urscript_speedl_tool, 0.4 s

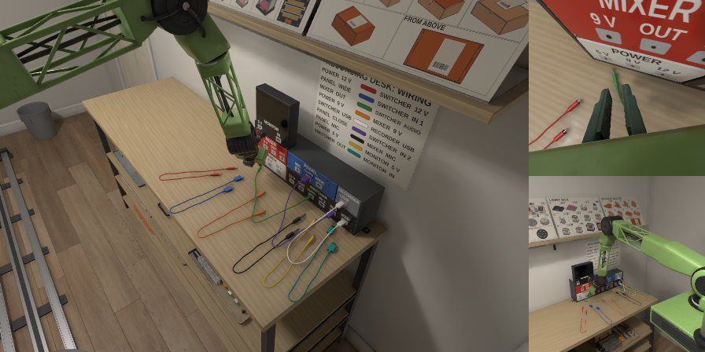R -19 797 1021, 20 82 54, 94 0 -34, 19. Base. Camera 1676, 1 65 76, 100 -1 0

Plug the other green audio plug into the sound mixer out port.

speedl(in_tool([0.024, -0.008, 0.067, 0.06, -0.02, -0.10]), a=5)
rq_move(209)
set_base([0.000, 0.000, 0.000])
